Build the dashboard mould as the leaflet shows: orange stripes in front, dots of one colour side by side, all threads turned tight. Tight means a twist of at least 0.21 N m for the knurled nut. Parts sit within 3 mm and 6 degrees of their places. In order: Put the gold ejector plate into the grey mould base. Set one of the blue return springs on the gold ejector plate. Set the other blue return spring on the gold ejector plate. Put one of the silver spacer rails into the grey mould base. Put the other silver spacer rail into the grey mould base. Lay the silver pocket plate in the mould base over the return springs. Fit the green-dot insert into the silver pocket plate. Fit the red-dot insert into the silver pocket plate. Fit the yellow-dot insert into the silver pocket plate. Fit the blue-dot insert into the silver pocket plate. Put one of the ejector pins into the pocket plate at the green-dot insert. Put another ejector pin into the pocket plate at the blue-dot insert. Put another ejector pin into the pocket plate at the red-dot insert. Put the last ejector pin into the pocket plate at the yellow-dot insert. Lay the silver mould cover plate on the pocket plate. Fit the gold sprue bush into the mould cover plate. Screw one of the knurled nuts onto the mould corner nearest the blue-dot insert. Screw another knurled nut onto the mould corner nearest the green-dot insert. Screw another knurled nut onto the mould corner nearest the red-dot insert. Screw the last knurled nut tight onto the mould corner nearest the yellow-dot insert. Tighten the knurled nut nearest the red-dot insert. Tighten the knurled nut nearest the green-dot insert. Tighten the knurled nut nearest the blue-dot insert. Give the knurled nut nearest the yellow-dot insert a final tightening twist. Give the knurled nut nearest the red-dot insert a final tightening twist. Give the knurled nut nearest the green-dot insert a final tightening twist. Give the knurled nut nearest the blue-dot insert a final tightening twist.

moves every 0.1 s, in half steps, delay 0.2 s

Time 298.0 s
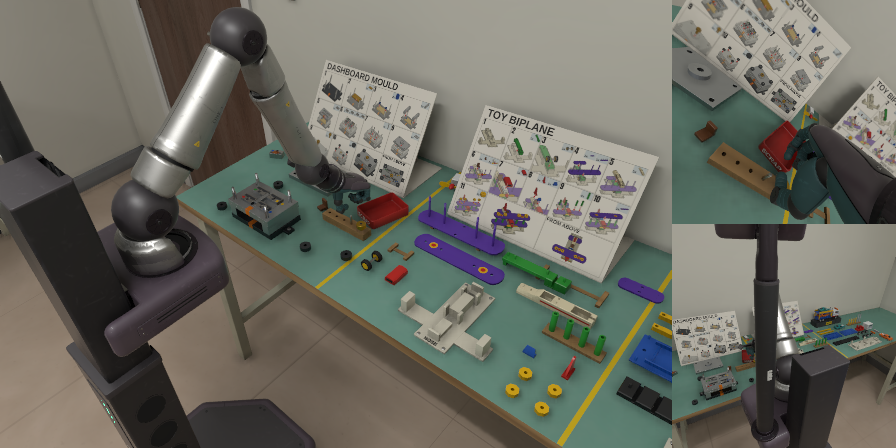C539 R495714534506600506568491573010t518529607i518564608m507543574r490540566l478539560e452582489

R500552497
R500550500t500505500i501495500
R498540499
R498528499i501495500
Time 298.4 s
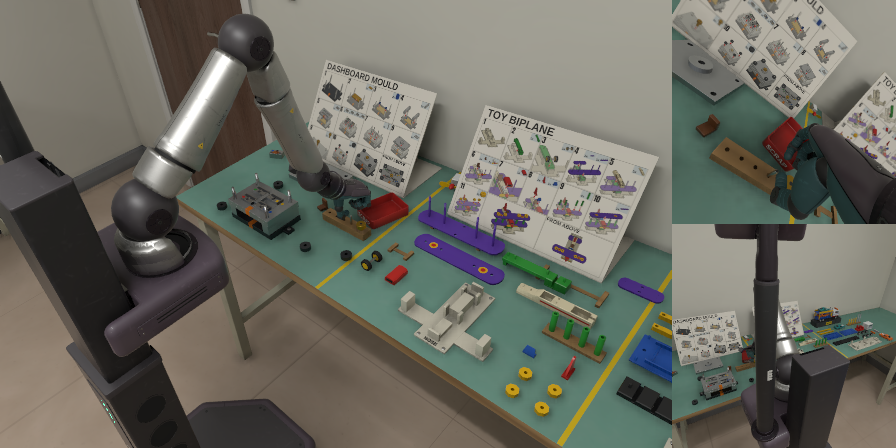C539 R495720534506600506568492573009t518530607i518564608m507543574r490540566l478539560e454586492

R500516497i500495500
Rt499501500i500495500
Rt500502500i501495500
Rt500503500i501495500
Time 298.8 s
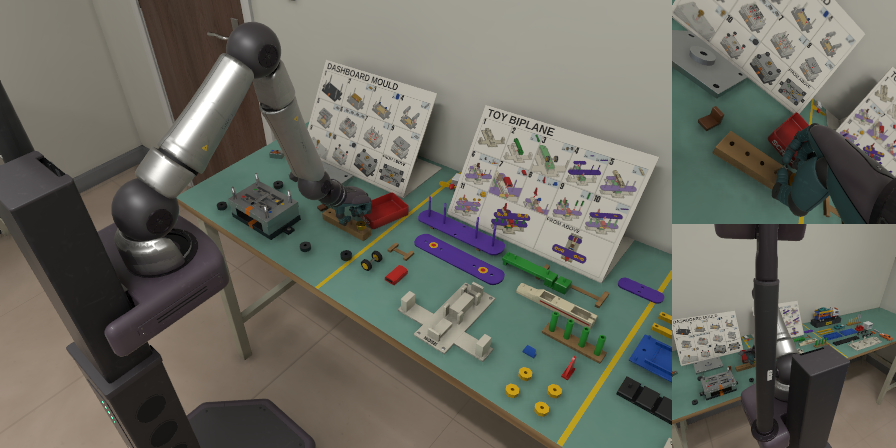C539 R495724535506600506568491573001t518535607i518557608m507543574r490540566l478539560e457591495

Rt500503500
Rt500500499i500499499
Rt500502497i500498497m500500497r500500497l501501498
hold
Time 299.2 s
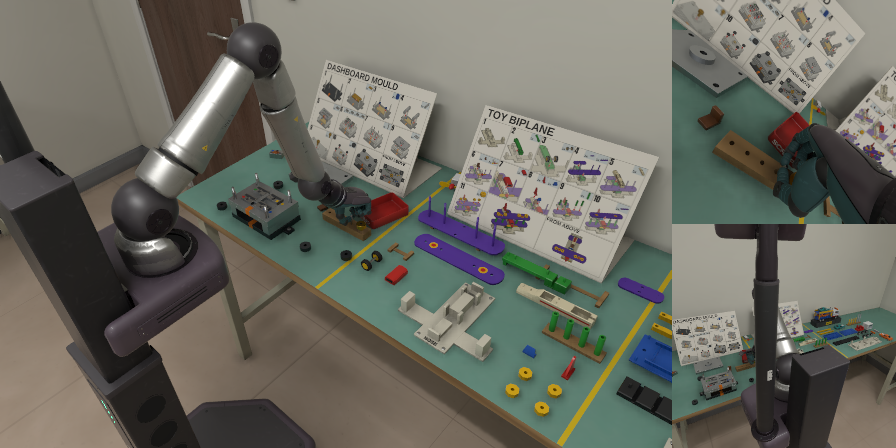C539 R495724534506600506568491573000t517536607i519553609m507543574r490540566l478539560e457591495

Rt501504498i501496498m500500497r500500497l501501497
Ri501496499m500500497r500500497
Rm500500497r500500497l500500498
Rm500500497r500500497l500500498
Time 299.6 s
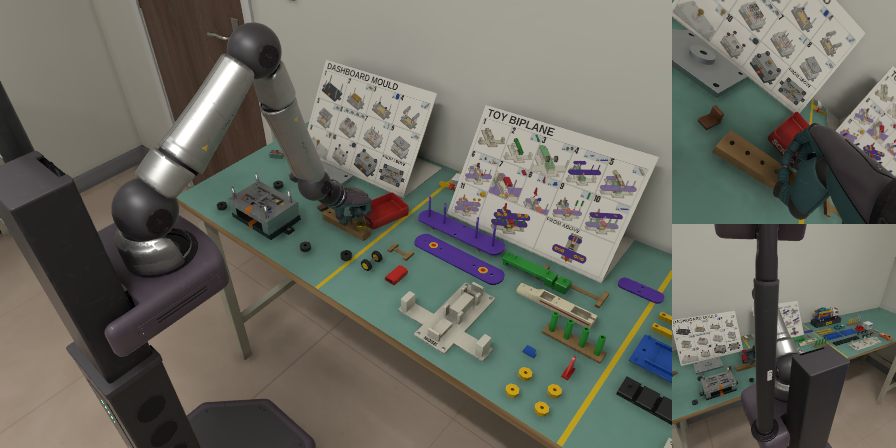C539 R495725534506600506568491573000t518536606i519553607m507544571r490540563l479540557e457591495

Rm500500497l500500498
hold
R498480499m500501498r500501498l500501498
R498450499
R503408500
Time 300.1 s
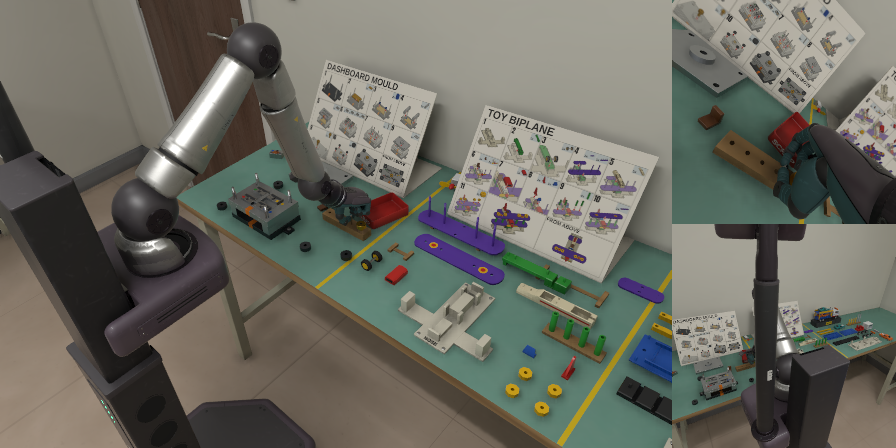C539 R495725534506600506568491573000t518536606i520552608m507544566r490540560l479540554e457591495

R508372499
R524358498
R546360499
R569392501
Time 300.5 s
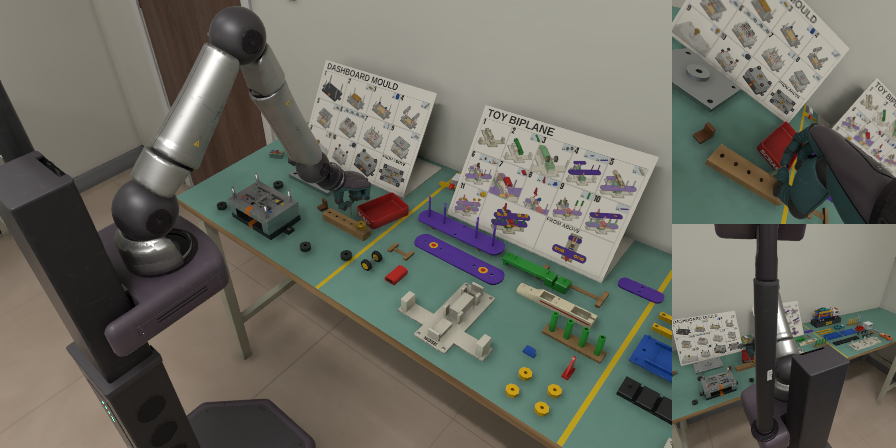C539 R496709535506600506568491573000t518536606i520552608m507545565r490541558l478541553e452581489

R590434507
R563470512500492500500
R501490518498480499500
R429496522498466496500
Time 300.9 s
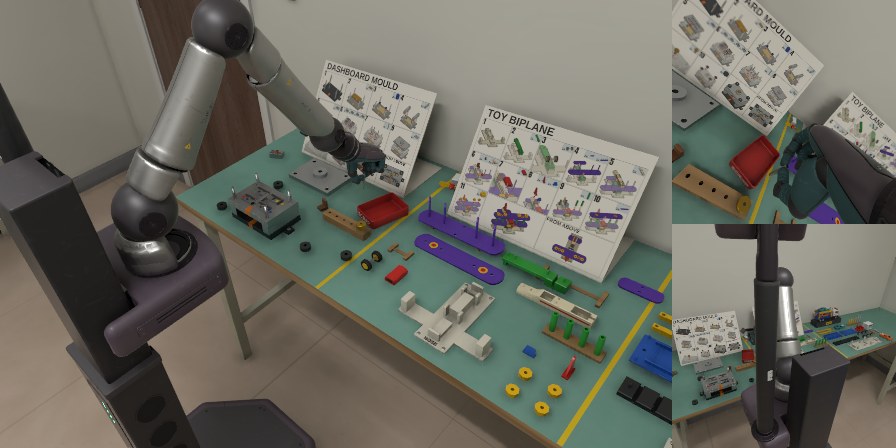C539 R507693535506600506568492573000t518536606i520552608m507545565r490541558l478541553e450572474

R375498525496450492500
R348498524496438489500
R336498523496428489500
R335498522498424489500
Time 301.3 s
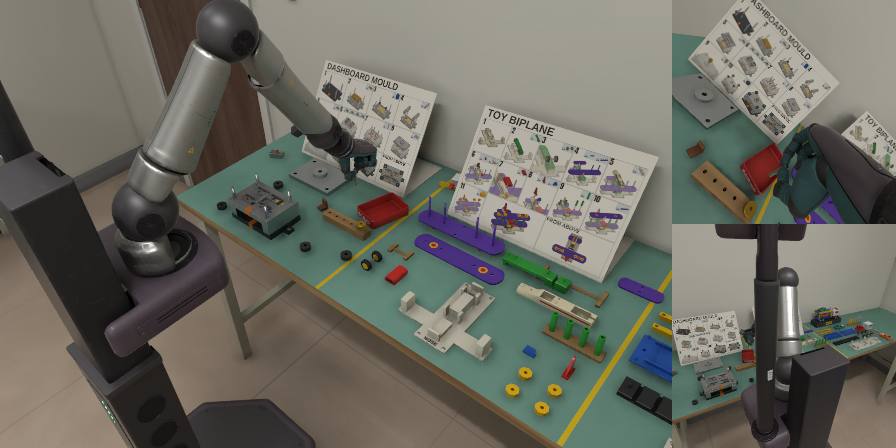C539 R497692539507600505551491585000t518536606i520552608m507545565r490541558l478541553e453572469

R336500520498424489500
R336500520498424489500
R337504519500428490500
R354516516502436491500
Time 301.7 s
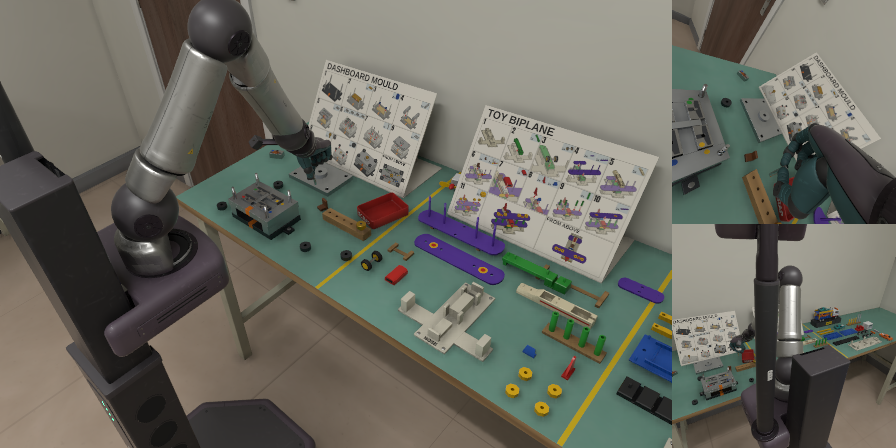C539 R470692543512599508511491599000t518536606i520552608m507545565r490541558l478541553e451570465

R386540510502450494500
R426546505501466496500
R462536501501482498500
hold
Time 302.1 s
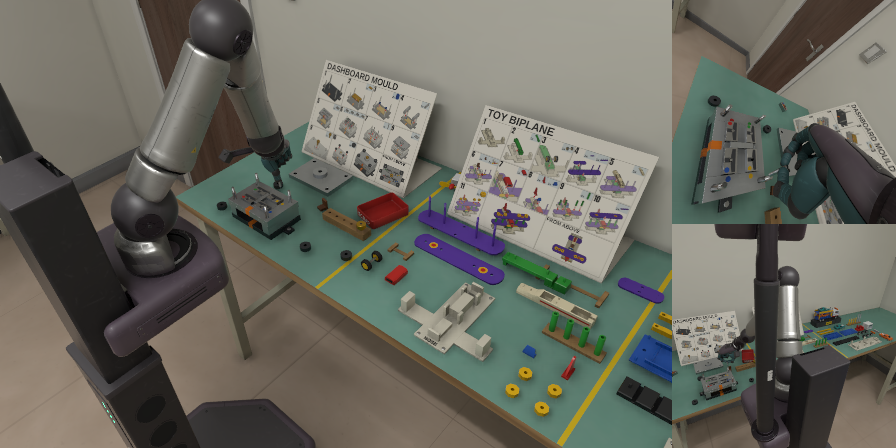C539 R447696546514598512475492597000t518536606i520552608m507545565r490541558l478541553e451571468

R497502498
hold
hold
hold
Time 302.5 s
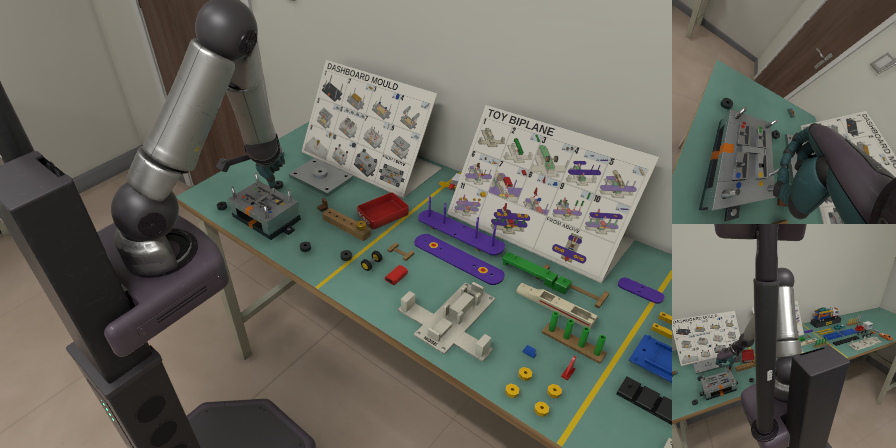C539 R444699547514598513470491595000t518536606i520552608m507545565r490541558l478541553e452573473

hold
R496508502514498498500
R495516506530496497500
R493522510541496495500e512532554
R494522511545498493500e528548553
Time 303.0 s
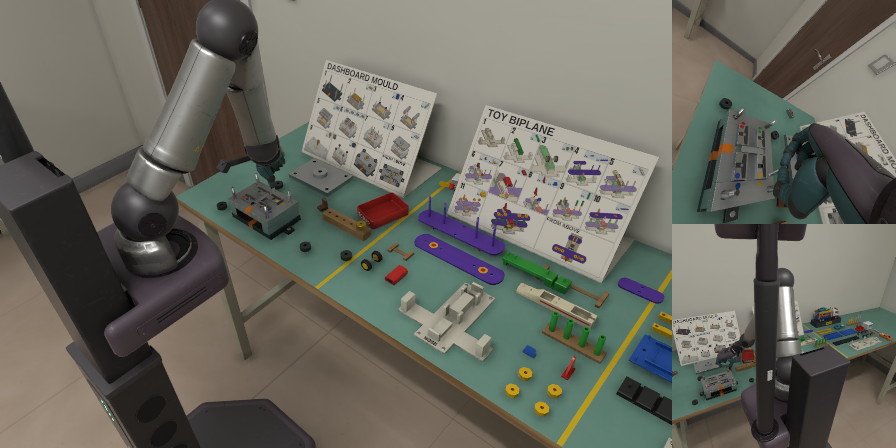C539 R444699547514597517469488594000t518536606i520552608m507545565r490541558l478541553e452573473

R493522510546498492500
R494524508543498492500
R496524502531498495500
R497524498517500497500
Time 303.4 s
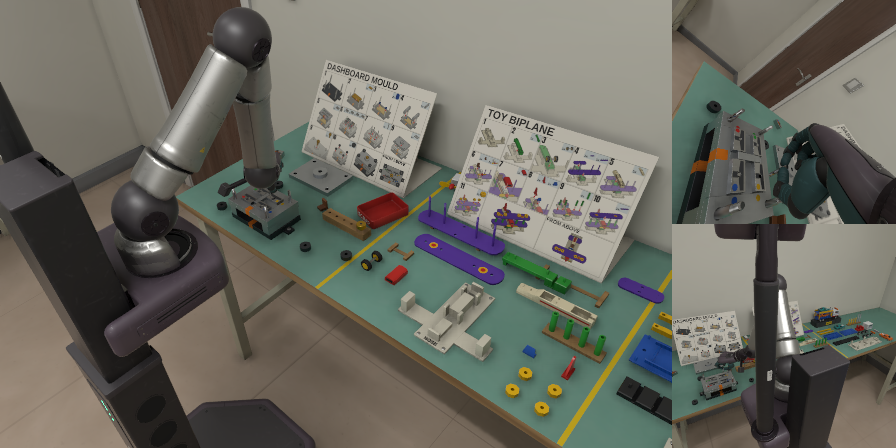C539 R443703550517590541467466588000t518536606i520552608m507545565r490541558l478541553e456580481

R498516496
hold
hold
hold
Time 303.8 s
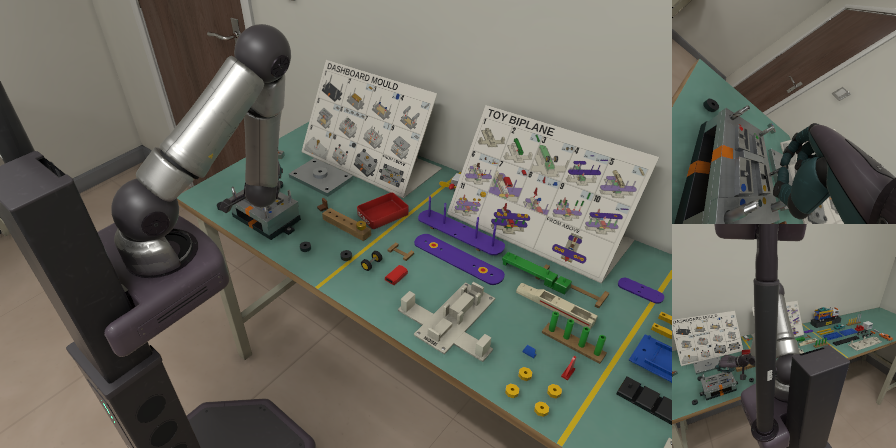C539 R442707551518585550466458584000t518536606i520552608m507545565r490541558l478541553e462589486

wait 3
R498502496
R498504493
R496506492
R496504492
R496504492
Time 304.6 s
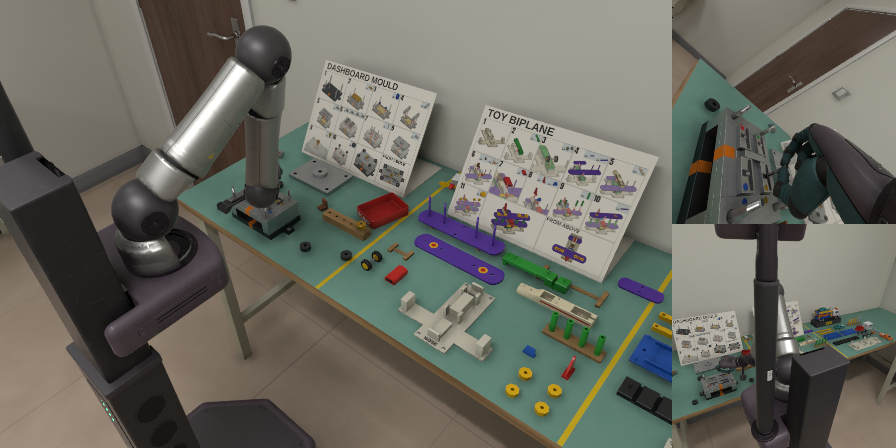C539 R442707551518585550466458584000t518536606i520552608m507545565r490541558l478541553e463590486

R496502492
R498500496489500504500
R502500501478500509500
R502496507470500513500
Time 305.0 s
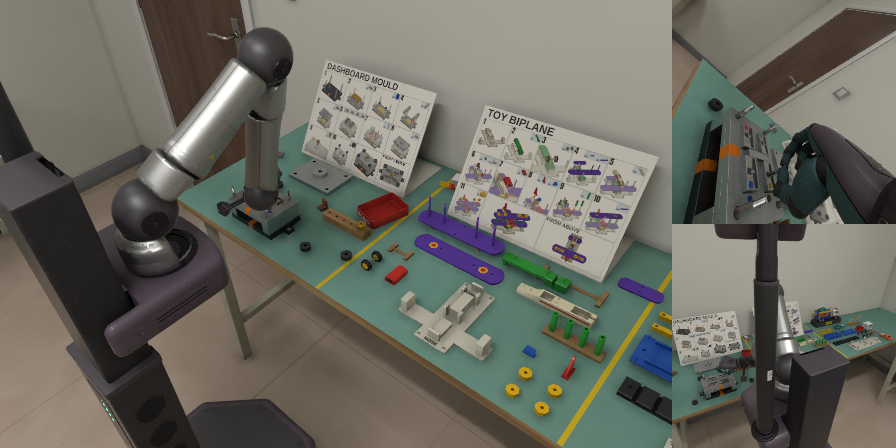C539 R442708550518585550466458584000t518536606i520552608m507545565r490541558l478541553e463591486

R503498510469500515500
R506496509469500515500
R508496509469500515500
R507498508469500515500
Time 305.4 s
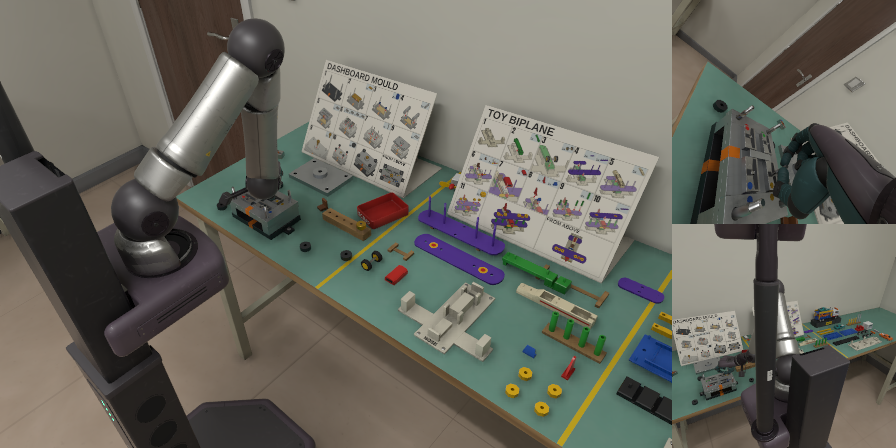C539 R442708550513592538468468589000t518536606i520553608m507545565r490541558l478541553e460585484

R506498509469500515500
R504500511470500513500
R506502509473500513500
R506500505
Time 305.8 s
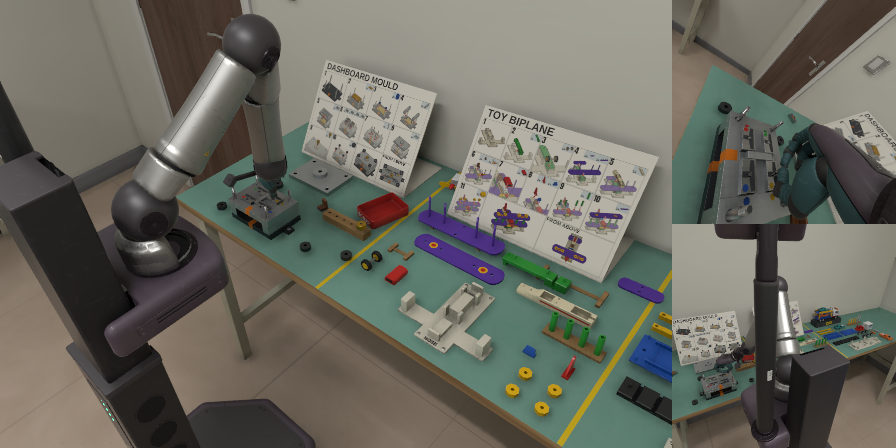C539 R442709551504598521470481594000t518536606i520553608m507545565r490541558l478541553e460583480

R506498502
hold
hold
R498500499500500500500
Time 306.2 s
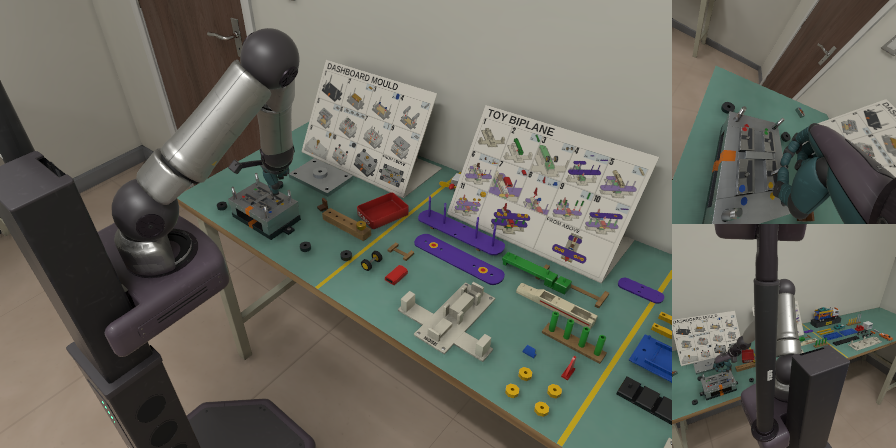C539 R443709552499600509471491595000t518536606i520553608m507545565r490541558l478541553e467587474

hold
hold
hold
hold
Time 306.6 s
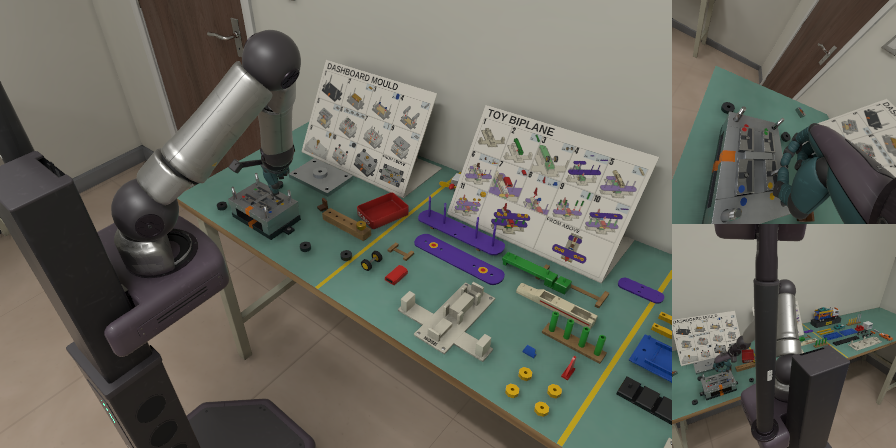C539 R443709553499600509471491595000t518536606i520552608m507545565r490541558l478541553e468588474

R500502497
R501508498
R500516500
R500520500
R498524499
R500522497
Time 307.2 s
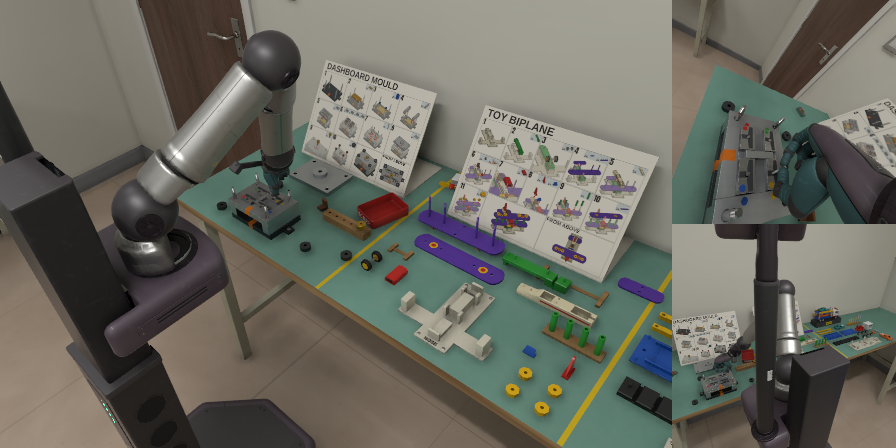C539 R443710553499600509471491595000t518536606i520552608m507545565r490541558l478541553e467588475

R500516497
hold
hold
hold
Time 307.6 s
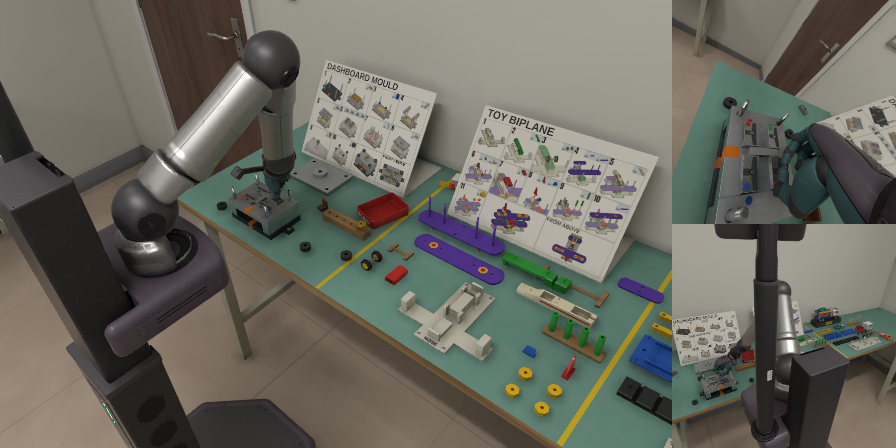C539 R443714553499600509471491595000t518536606i520552608m507545565r490541558l478541553e467590479

hold
hold
Rt501502500i500498499
R498500499t500501500i500499500
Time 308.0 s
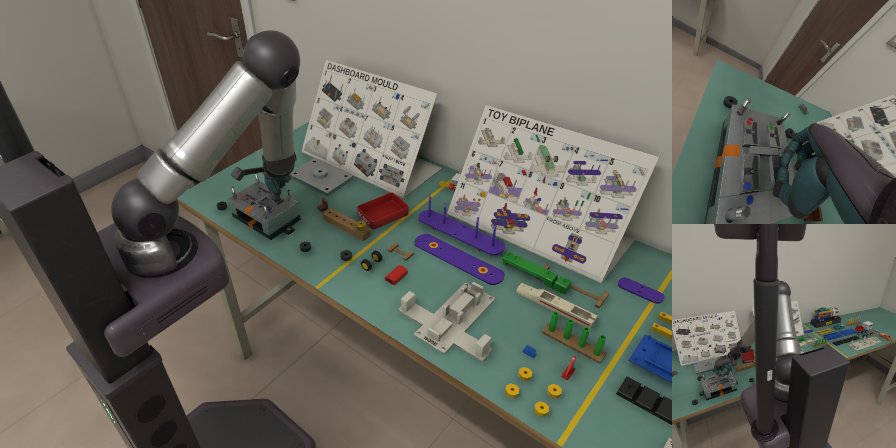C539 R443714553499600509471491595000t518536606i520552608m507545565r490541558l478541553e467590479

Rt500498500i500502500
R500494497t500499500i500501500
R500460497t500497500i500503500
R503422500499500502500t500496500i500504500
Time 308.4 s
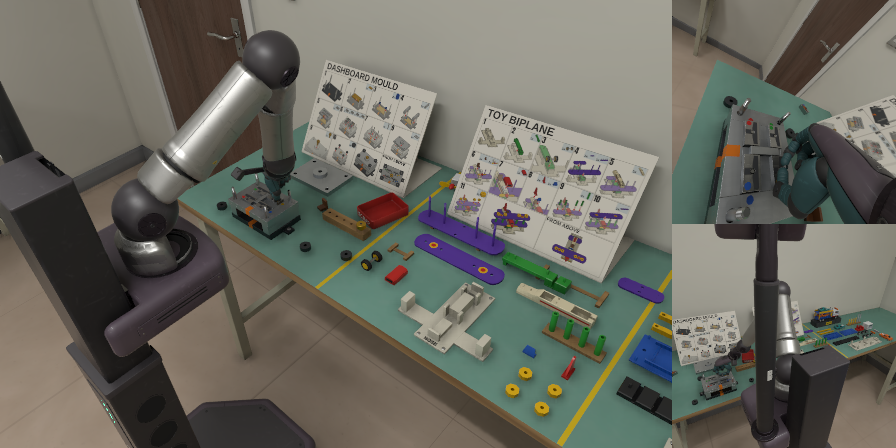C539 R443715553499600509471491595000t518535607i519553608m507545565r490541558l478541553e467590480

R521402505500500500500t499486501i498517500m500499504r500500502l500499502e582546352
R544404510t497481507i496527506m500500506l500499504
R546430509t496481508i496523507m500499507r500499506
R526460505l500500503
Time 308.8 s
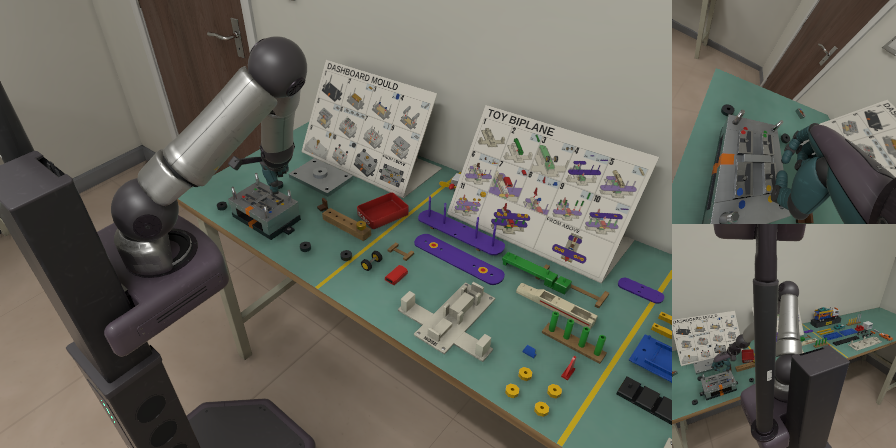C539 R445703553499600508471492595015t517525608i518565609m507544567r490541559l478540554e476594460

Rm500500503r500499504
Rr500500502l500500502
Rt501500500
Rr500500501l501500501
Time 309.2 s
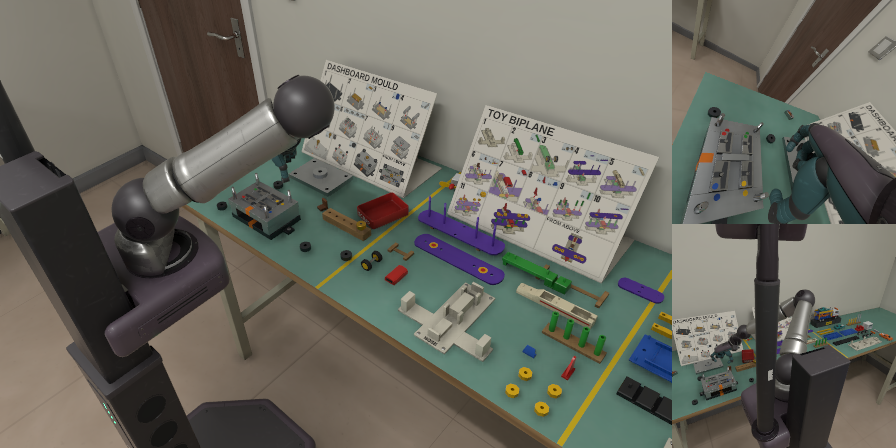C539 R450697554499600509471491595039t514510615i515583615m507543573r490540564l478540557e481600453

Rl501499501
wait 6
Ri500501501
Rt501496503i501505505m499500508
Rt503489508i504513509m498506529
Rt501483509i505517508m499531546
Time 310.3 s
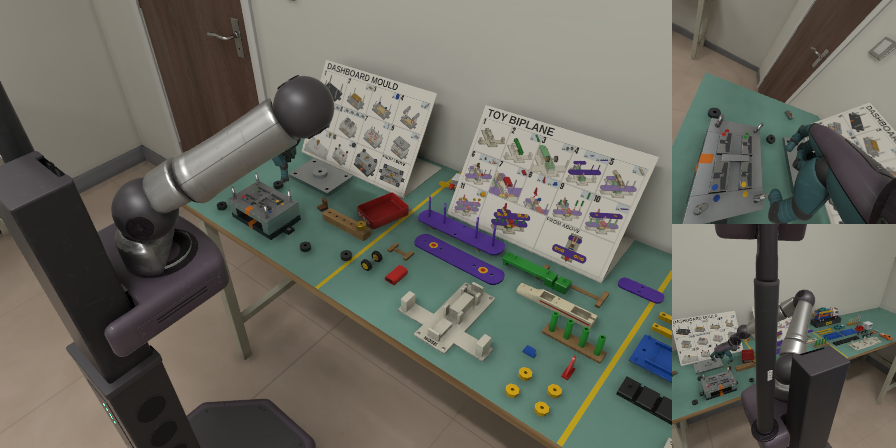C539 R449697554499600509471491595040t515510615i515584616m507544574r490540566l479539559e481600453

Rt500485505i506512504m500555540
Rt499490500i505507500m501548521
Rt499495498m502534503
Rt499497499i502502499
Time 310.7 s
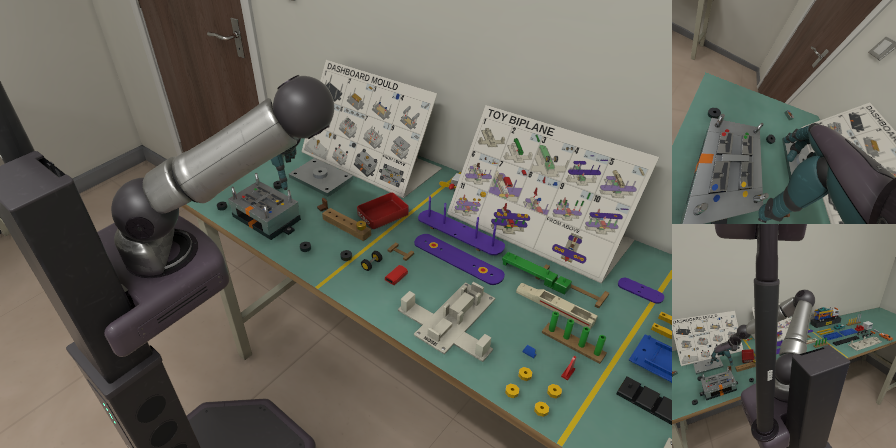C539 R449697554499600509471491595088t516491624i521603625m505584625r490540566l479539559e481600453

Rm501507499
hold
hold
hold
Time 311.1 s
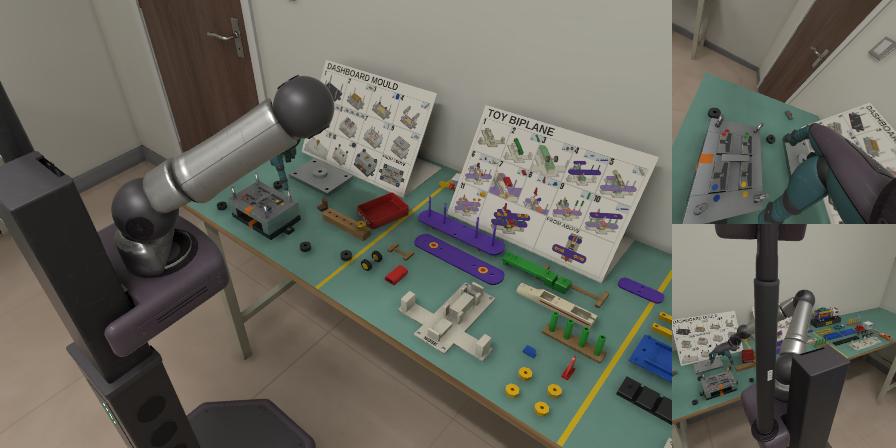C539 R449697554499600509471491595096t515487623i524602626m507607625r490540566l479539559e481600453

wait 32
R516498532498502499500t500505501i500501500m500497500
R533498569t500517502i500491500m500488500
R554500609496504499500t500516501m500488500
R564504629494506501500t500512500i500491499m500488500e521584583
R569508638494506501500t500509499i500491499m500488500e512588598
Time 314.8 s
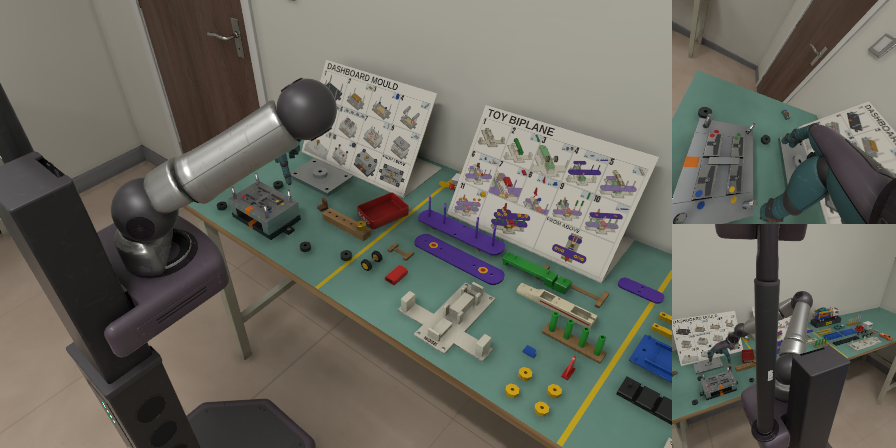C539 R453696561499600508472492596084t515498625i523595626m507599625r490540566l479539559e482602456

R568516640496506499500t500506500i500496500m500494500e502592606
R564542632496506499500t500507500r500500499e490592612
R558568617496506499500t500501500i500497500m500497500r500501500e482602609
R541588583t500503500i500497500m500498500r500500499e481594586
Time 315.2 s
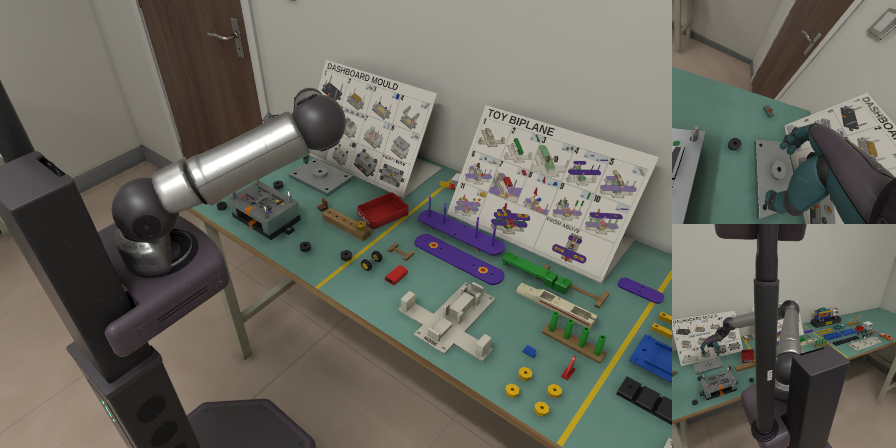C539 R464698584499600504475495597062t515510624i523587625m507587625r490540566l479539559e485617471

R526590549t500505500i500496500m500496500r500500497l500500498e486580557
R511564518500502497500t500499500m500498500r500500501l500500501e491548528
Rt500497500i500499500l500500501
Rr500500502
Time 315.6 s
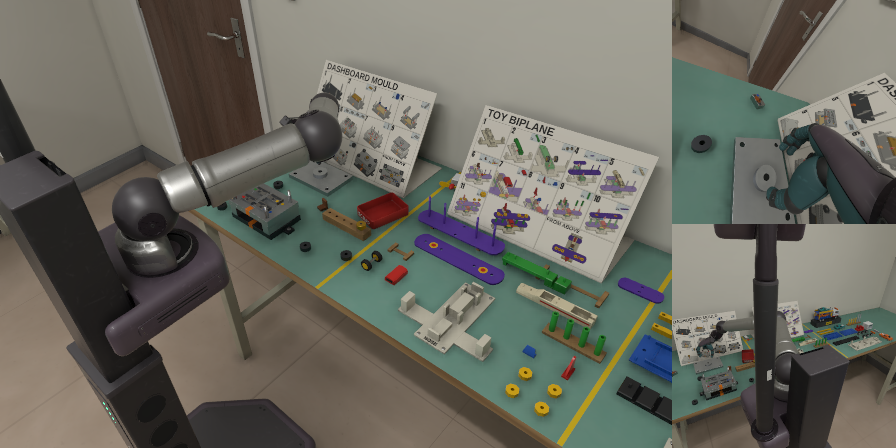C539 R471712598498600502477498597055t515514624i523584626m507584625r490540564l479539558e482632486

hold
hold
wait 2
R500518497
R500538497
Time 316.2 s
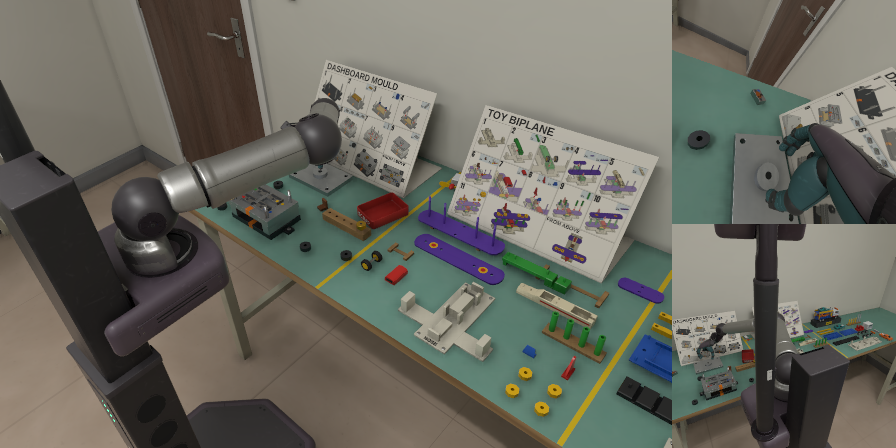C539 R471715598499600502477498597058t515511624i523583626m507583625r490540566l479539560e481635487

R500552497
R498550499t500505500i500495500m500495500
R498540499
R500528497t500505500i500495500m500495500
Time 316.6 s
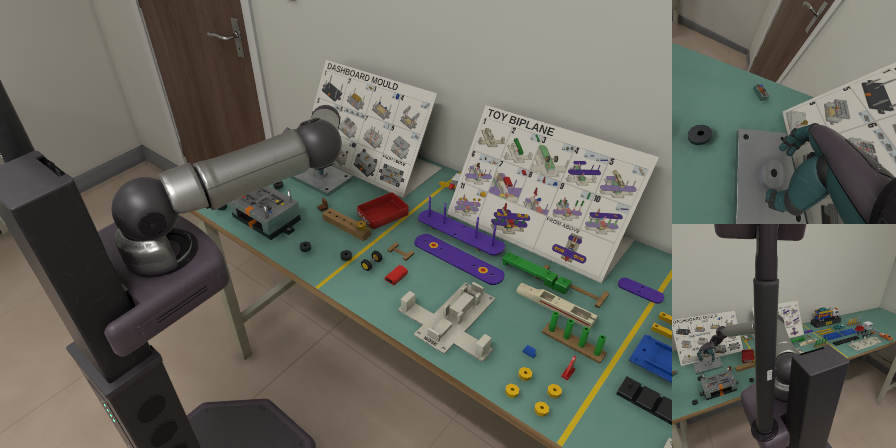C539 R471721598499600502477498597058t515511624i523583626m507583625r490540566l479539560e481638488

R500516497t500504500i500495500m500495500
Rt500504500i500495500m500495500
Rt500504500i500495500m500495500
Rt500504500i500494500m500495500
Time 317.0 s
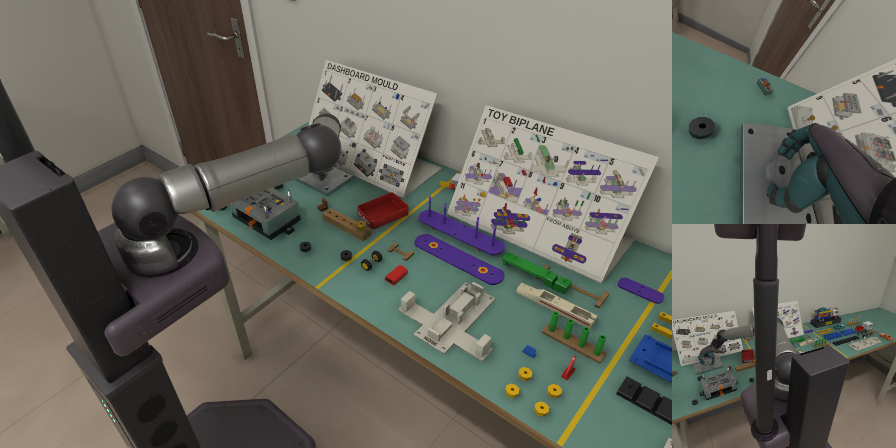C539 R471726598499600502477498597045t515516624i523576626m506576625r490540566l479539560e481641489

Rt500504500i500494500m500499500
Rt500499500i500494500
Rt500506499i500497499m500496499l500500499
Rt501519496i499492497m500490497r500500497l500500498
Rt502530492i498487496m499486495l501500497
Rt503532491i498485496m499485495r500500497
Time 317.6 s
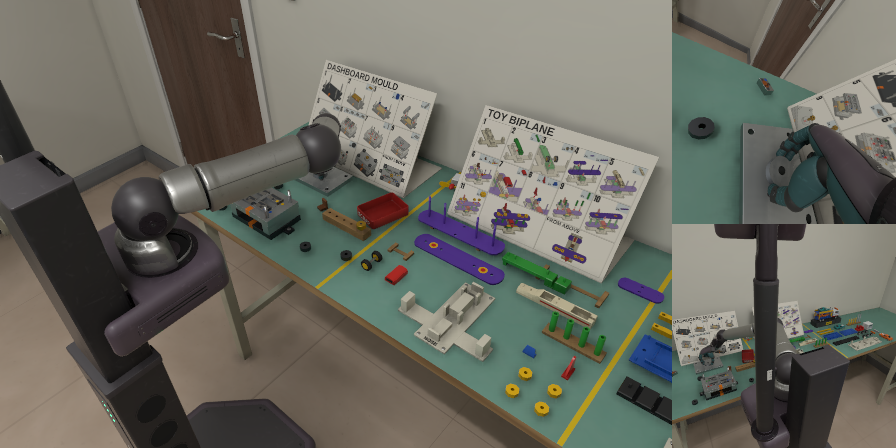C539 R471726599499600502477498597039t515517624i524570626m506573625r490540566l479539560e481641489

Ri498484496m499484495r500500497l501501497
Rr500500497
Rr500500497l500500498
Rr500500497l500500498
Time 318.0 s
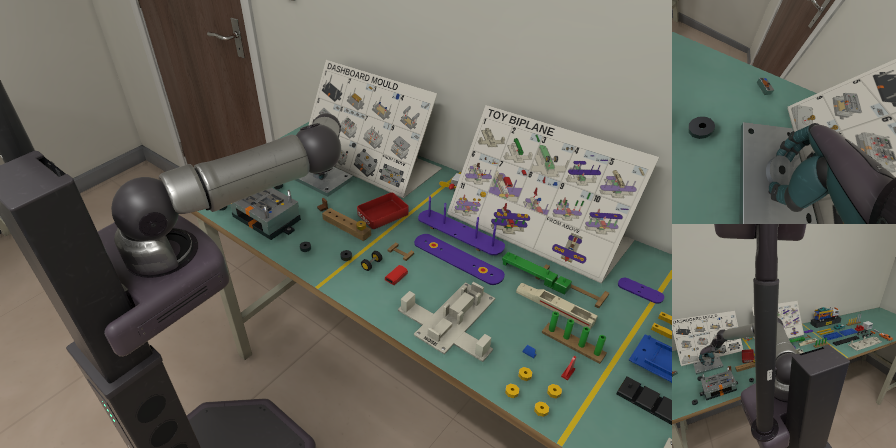C539 R471726598499600502477498597035t515520624i524569625m506571625r491540562l479539556e481641489

hold
Rr499501497l500501498
R500482497
R500452497
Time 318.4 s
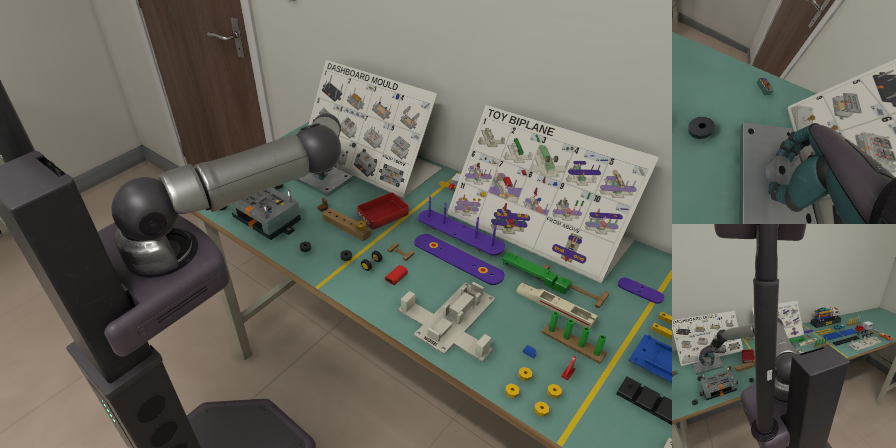C539 R471726598499600502477498597035t515520624i524569625m505571625r491540559l479540553e481642489

R496416495r500501499l500501499e506454485
R493382490
R481370476
R467374461m501486495r500502499
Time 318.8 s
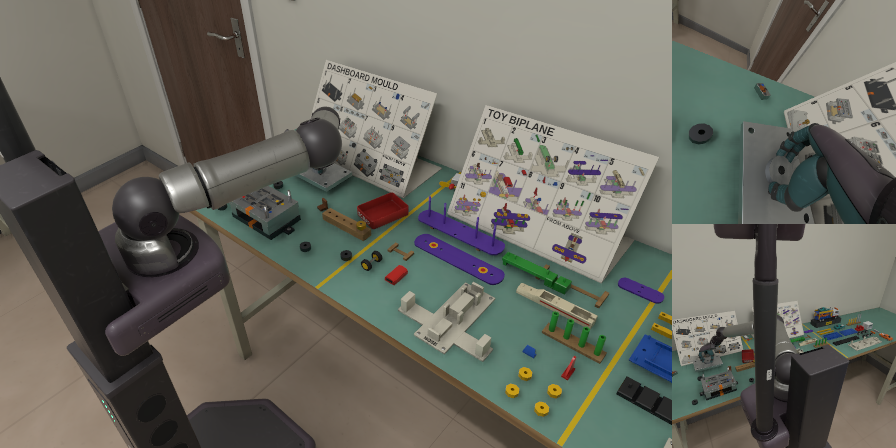C539 R471719598499600502477498597035t515520624i524569626m505571625r490541557l478541552e481638488

R452394440
R437416424e500406440
R429442411
R421462405
